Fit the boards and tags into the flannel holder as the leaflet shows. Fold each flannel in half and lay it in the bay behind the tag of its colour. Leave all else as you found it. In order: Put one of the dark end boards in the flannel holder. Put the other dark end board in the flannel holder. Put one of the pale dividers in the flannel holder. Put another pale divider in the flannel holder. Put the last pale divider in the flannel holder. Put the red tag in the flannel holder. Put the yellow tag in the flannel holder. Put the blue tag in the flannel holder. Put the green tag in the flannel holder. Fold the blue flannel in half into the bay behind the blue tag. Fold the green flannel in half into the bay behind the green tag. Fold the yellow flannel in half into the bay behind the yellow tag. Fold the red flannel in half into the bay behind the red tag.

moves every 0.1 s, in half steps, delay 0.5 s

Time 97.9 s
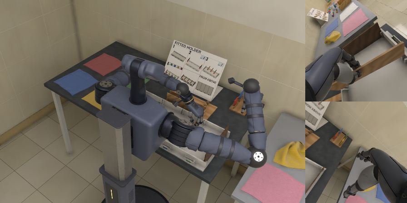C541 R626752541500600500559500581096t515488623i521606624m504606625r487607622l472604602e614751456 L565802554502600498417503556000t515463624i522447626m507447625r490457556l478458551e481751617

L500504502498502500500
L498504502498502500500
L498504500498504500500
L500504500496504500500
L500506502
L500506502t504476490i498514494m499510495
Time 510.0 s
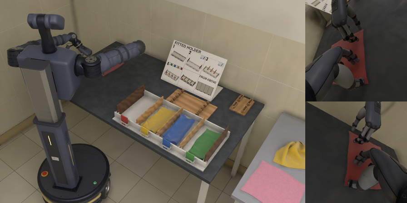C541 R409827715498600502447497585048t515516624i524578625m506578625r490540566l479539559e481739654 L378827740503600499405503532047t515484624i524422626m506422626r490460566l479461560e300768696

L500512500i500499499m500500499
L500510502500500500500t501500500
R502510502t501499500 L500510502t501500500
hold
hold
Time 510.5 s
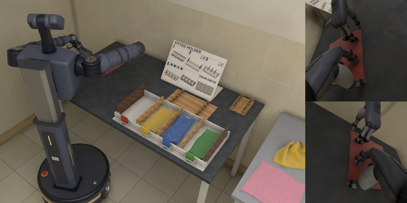C541 R408830715498600503447497585048t514516624i524578625m506578625r490540566l479539559e480742655 L378830739503600499405503532047t514484624i524422626m506422626r490460566l479461560e301770696

R502510502t501507500i500496500m500497500r500500499 L502510500t501493500i500503500m500503500r500500499l500500499
R500510504t502514498i499493499m500494499r500500497l500500498 Lt501485498i499507500m500506499r500500497l501500497
Rt502520497i499491499m500491498l501500497 L504510500t502480496i499509499m499509498
R499510506t503521496i499492498r500500497 L506510499498500498500t502479496i499508499r500500497l501499497
R499510510t503521497i500494499m500495499r500500497l501501497 Lt502483497i500508499m500507499r500500497l501500497
R497510510t502519497i500495500m500496500r500500497 L504508500t501490499i500506500m500505500l500500498
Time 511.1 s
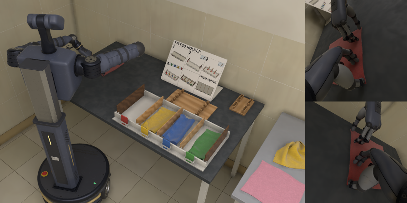C541 R408830715498600502447497585048t514516624i524578625m506578625r490540566l479539559e480742655 L378830739503600500405503532048t515485624i524422625m507422625r490460566l479461559e301770696

R497508508t502516497i500496500m500496500r500500497l500500498 Lt500494499i500506499m500505500r500500497l500500498
R497508508t501515497i500495500m500495500r500500497l500500498 L500506502498500500500i500505500m500504500l500500498
R497508508504500502500t501511497i500495499m500495499l500500498 L500506502t499501501r499500497l500499498
R498506504t500505499i500496500m500496500r500501498l500501498 L500506500500500500500t499504502i500502500m500501501l500499498
R500506502t500499501i500499501m500499501 L502508500t499505502i500502500m500500501r500499498
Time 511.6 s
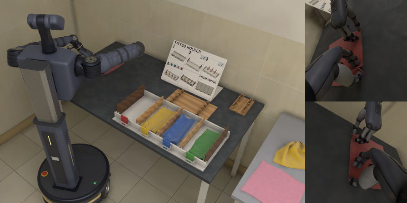C541 R408830715498600502448497585027t515526623i523568624m506568623r490540562l479539555e479742656 L380831739504600499405504532016t517464621i523432624m506433623r491460561l479461555e302771696

R498506504m500499501r500501498l500501499 L500508500500500500500l500499499
R498506504t500498502m500500501r499501499l500501499e495496505 L500506500r500498500l500499500
R498506504500500500500m500500501r499501499 L502508500t499502501m500500501r500499501l500500502
R498506504r500502499 L502508500498500500500t500496500i500503500m500502500
R500506504t500501500i501500501m500499500r500502500 L502508500t501489497i499506499m500505499l500500501
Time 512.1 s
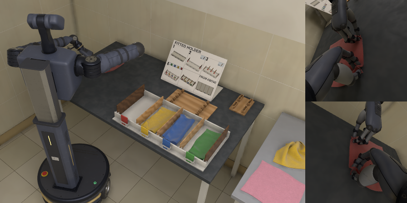C541 R407831717497600504447495585005t516541620i523560623m506562623r490540558l479540553e479743655 L380830739505600499405505532010t516462621i523436624m506437623r490460558l479460552e302771695

R499508506502500500500t501506498i500497500m500497499 L504508500500500498500t501488496m500505498r499499499l500499499
R497508506t501508498m500496499 L504508499500500498500t501489496i499506498m500505498l500499498
R497508506t501513496i499496499m500495499 L502506500498500498500i500505499m500504499r500499498
R497508508502500502500t501513496i499495499m500495499r500500499l500501500 L504506500m500504499
Ri500495498 Lt501491497m500504499
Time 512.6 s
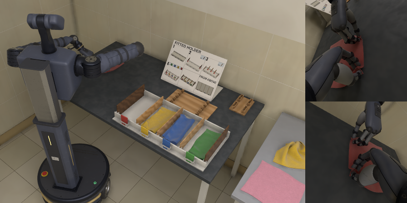C541 R407830718497600505448495585006t516538622i523559624m506560624r490542556l478541551e478743656 L381830738505600498405506532009t516463622i523439624m506439624r490458558l478459553e303771695

R499508506t501514495m499495498 L506506499t501490497i499505499m500505499
R497508508i499495498
R497508508 L506506499t501489496
Rm500496498 Lt501488496i499505498m499505498
Li499506498
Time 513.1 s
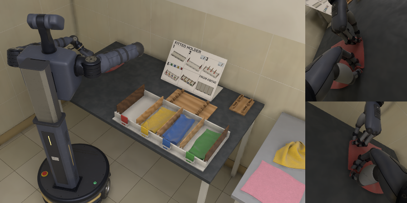C541 R406830718496600506448493585002t515539623i522556624m506556623r490543557l478541551e479744656 L382831738507600498405507532001t516459622i523443624m506442623r490457556l478458551e303772695

Rt502515495
Lm500505498
L504508500t501487495
Ri500495498m500495498 Lm500505498
hold
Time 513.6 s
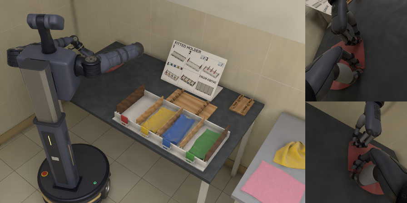C541 R406830719496600506448493585001t515539623i522555624m506555623r490543556l478542551e478744656 L383830738507600498405507532001t516460622i523444624m506444624r490457556l478458551e303772695

hold
R499502506 L504502500
R499496506 L502496500
R501490504 L502488500
R502484498 L500482500
R500482496i499494499 L498480500
R500480498 L500482500
R500482502t502515495i499493498 L500484502
R502484502m500494497 L500482502e495486505
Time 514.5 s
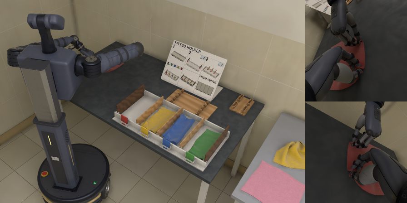C541 R406829720496600506448493585001t515540623i523556624m506555624r490543556l478542551e478743656 L383829738507600498405507532000t516459622i523444624m506444624r490457556l478458551e303771695

R502480500t501515494m500494498 L500478502e495484505
R502474500t501516494i498492497 L500474502e496486503
R502468502m499493497 L501468504e501486506
R503462504 L503462504e501482506
R505456505 L505456505e501480506
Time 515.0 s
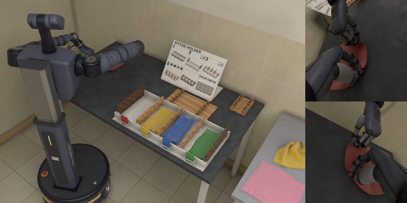C541 R406825720496600506448493585000t516540623i524555625m506555624r490543556l478542551e479740656 L383825738507600498405507532000t516459622i523444624m506444624r490457556l478458551e302770696

R505452505 L505452507e503476508
R505448505 L505448507
R505444507 L503446506
R507444507 L503444506
R507444507e498452488 L505444509
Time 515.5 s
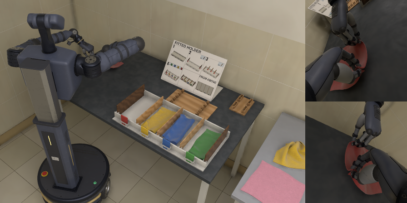C541 R407816720496600506448492585000t516540624i523556625m506556624r490543556l478542551e480734655 L384816739507600498405507532000t516459622i523444624m506444624r490457556l478458551e301765697

R507444507 L505444509
R505444507 L505444507
R505444507 L505446507
R507444507 L505446507e509466505
R507446507 L505444507e509462505
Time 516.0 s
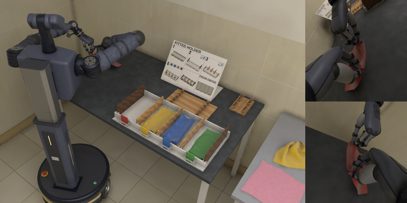C541 R409800722496600506448492585000t516540624i523556625m506556624r490543556l478542551e480719652 L385800741507600498405507532000t516459622i523444624m506444624r490457556l478458551e303757700

R505444507 L505444509
R503444504 L503444506
R502444502 L500446504
R489450495500502500500e493472491 L490450497500502500500
R476458485500506500500 L477458489500504500500
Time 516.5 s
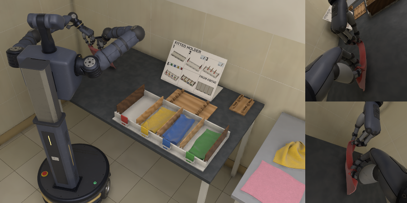C541 R411786724496600506448492585000t516540624i523556625m506556624r490543556l478542551e480712648 L386786743507600498405507532000t516459622i523444624m506444624r490457556l478458551e305750701

R463466477500506500500 L466464482500506500500
R457472472500506500500 L462472479500506500500
R457474472500506500500 L463474477500506500500
R459474473500506500500 L463474477500506500500
R459474473500506500500 L463474477498506500500
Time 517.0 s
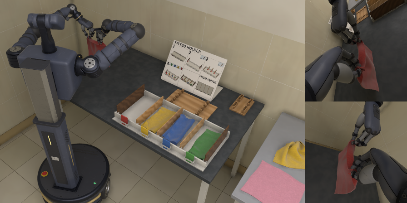C541 R409770723496600507450492586000t515540624i523556625m506556624r490543556l478542551e479704645 L385770743507600498406507533000t516459622i523444624m506444624r490457556l478458551e305741702

R457474472498506500500 L463474477498506500500
R457474472498506500500 L463476477500508500500m500505498
R457474472500506500500e470464498 L463476477500508500500e465488492
R457474472500506500500 L463474477500506500500i499507498
R457476470500506500500 L463474477500506500500
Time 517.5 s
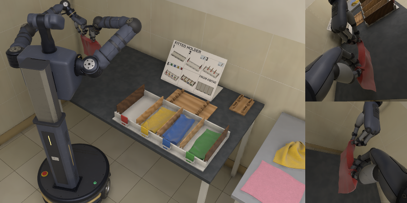C541 R399763717496600507454492589000t515540624i523556625m506556624r490543556l478542551e475698645 L375763738507600498408507538000t516459622i523443624m506444624r490457556l478458551e297740701

R461476473500506500500 L465476477498506500500
R463476475500504500500 L466476480498506502500t501486495m500506497
R467480478500504500500 L472480482500506502500
R470482480500504500500 L476482485500504500500
R476484483500504500500 L479484487i499508497
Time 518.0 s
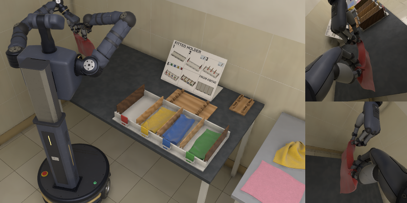C541 R385755708497600507460492591000t515540624i523555625m506556624r490543556l478542551e465688645 L364755731507600497411508544000t516459623i523444625m506444624r490457556l478458551e285738699

R479488487 L481488490500504500500
R485492490500502500500 L487492492
R491494493 L493494495
L497496496
L498498498
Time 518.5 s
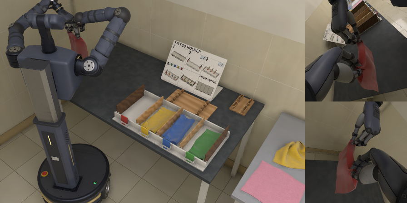C541 R377750703497600507464492593000t515540624i523555625m506556624r490543556l478542551e459682644 L356750726507600497413508548000t517459623i523443625m507444624r490457556l478458551e279737697

R500498500
hold
hold
hold
hold
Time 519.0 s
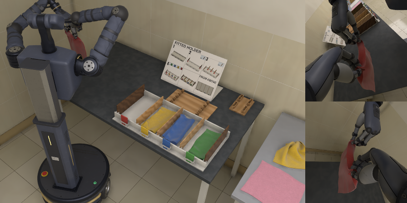C541 R374748701497600507465492593000t515540624i523555625m506556624r490543556l478542551e457681644 L354748725507600497413507549000t517459623i523443625m507444624r490457556l478458551e278736696

hold
hold
hold
hold
hold
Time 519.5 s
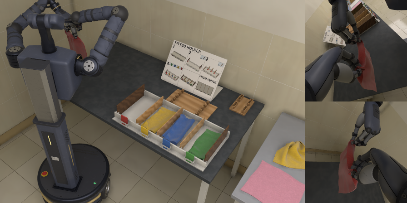C541 R374748701497600507465492593000t515540624i523555625m506556624r490543556l478542551e457681644 L353748725507600497413507549000t517459623i523443625m507444624r490457556l478458551e278736696

hold
hold
hold
hold
B500500498
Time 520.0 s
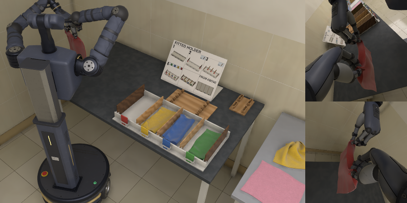C541 R374748701497600507465492593000t515540624i523555625m506556624r490543556l478542551e457681644 L353748725507600497413507549000t517459623i523443625m507444624r490457556l478458551e278736696

B500500493
B500500485
B500500477
R502500498500502500500 L504500499 B500500470
B500500463
R502500500 B500500457
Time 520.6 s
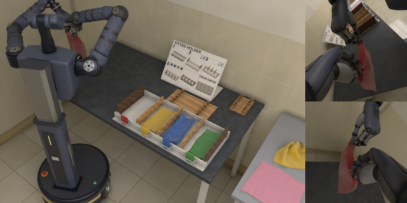C541 R374748701497600507465492593000t515540624i523555625m506556624r490543556l478542551e457681644 L354748725507600497413508549000t517459623i523443625m507444624r490457556l478458551e278736696

L502500500 B500500451
R502500498 B500500444
B500500439
B500500434
L500498498500502500500 B500500430
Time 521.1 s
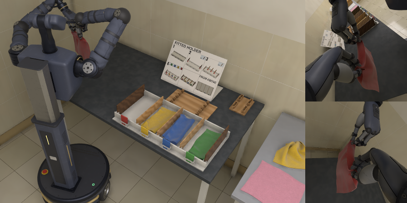C541 R386748699498600508477492597000t515540624i523555625m506556624r490543556l478542551e462680631 L369749725506600496419508559000t517459623i523443625m507445624r490457556l478458551e292736706

L500498498 B500500426
B500500424
Lm499506498 B500500421
L500500498 B500500419
Rm499492497 B500500418
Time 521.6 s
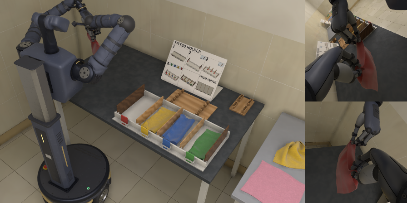C541 R411748690500600508500492600000t514540624i523555625m506556624r490543556l478542551e469680605 L399749720505600494435508576000t517459623i523443625m507445624r490457556l478458551e322736719

R500500498 B500500419
Lt499486494 B500500419
B500500420
B500500422
B500500424
